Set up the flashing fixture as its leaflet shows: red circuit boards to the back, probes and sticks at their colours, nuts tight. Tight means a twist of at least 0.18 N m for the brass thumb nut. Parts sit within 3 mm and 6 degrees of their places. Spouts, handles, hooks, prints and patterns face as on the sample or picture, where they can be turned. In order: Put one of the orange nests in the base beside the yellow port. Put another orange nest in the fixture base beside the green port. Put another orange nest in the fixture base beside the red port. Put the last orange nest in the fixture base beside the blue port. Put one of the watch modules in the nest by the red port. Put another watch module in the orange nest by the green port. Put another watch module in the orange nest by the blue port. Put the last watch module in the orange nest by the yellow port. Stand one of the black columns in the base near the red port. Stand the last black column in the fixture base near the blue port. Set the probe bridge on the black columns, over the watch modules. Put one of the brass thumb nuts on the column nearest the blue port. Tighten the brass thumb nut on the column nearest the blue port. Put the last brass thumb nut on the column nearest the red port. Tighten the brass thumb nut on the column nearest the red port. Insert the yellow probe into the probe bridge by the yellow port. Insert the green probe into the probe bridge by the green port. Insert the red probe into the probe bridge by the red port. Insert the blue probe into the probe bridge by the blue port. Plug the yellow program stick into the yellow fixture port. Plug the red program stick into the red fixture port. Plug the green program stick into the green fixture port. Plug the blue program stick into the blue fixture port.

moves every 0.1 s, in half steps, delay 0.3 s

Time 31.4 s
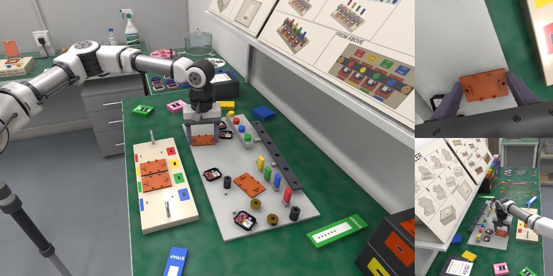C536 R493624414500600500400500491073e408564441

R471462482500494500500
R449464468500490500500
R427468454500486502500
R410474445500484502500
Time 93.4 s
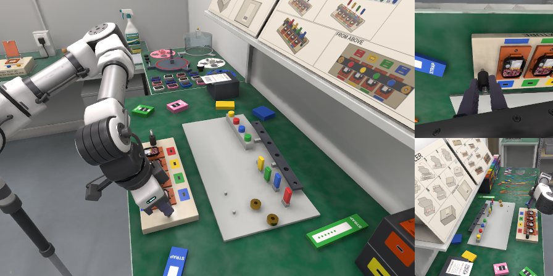C536 R475616341529594518450500586018e435548416

hold
hold
R500500500500500500507
hold
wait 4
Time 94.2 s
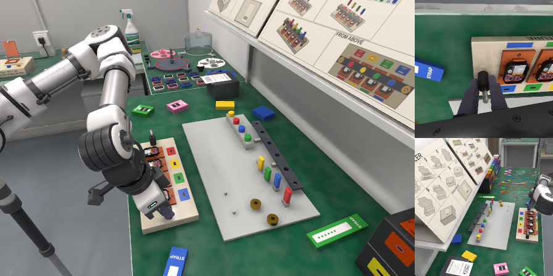C536 R475617341529594518450500586018e436548416

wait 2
R498492498
R494480497e498498502
R492474497
R494474497
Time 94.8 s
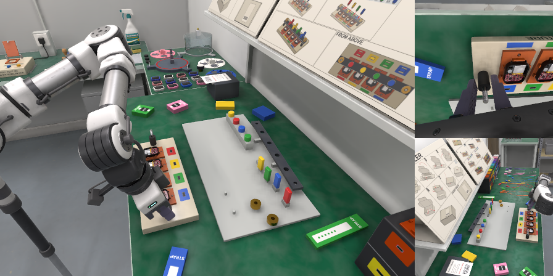C536 R475617341529594518450500586025e436548416

R500478500498498498500
R508482503497496495500
R520486514495494495500
R534488523491490492500
